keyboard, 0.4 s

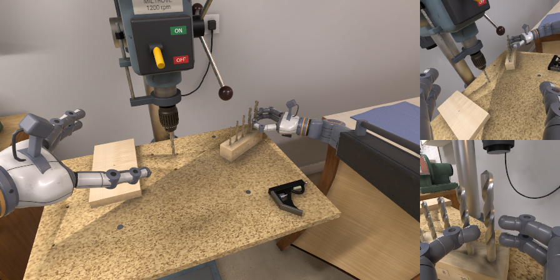R 141 412 720, -90 4 44, 44 0 90, 20, tips 0 -20 129, 12 18 130, -12 18 130. L -170 227 314, 40 28 88, 79 38 -48, 126, tips 0 75 145, 12 -74 147, -12 -74 147. Camera 1401, -1 57 82, 100 2 0

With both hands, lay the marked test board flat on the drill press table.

R> d6 r1 s3 x1
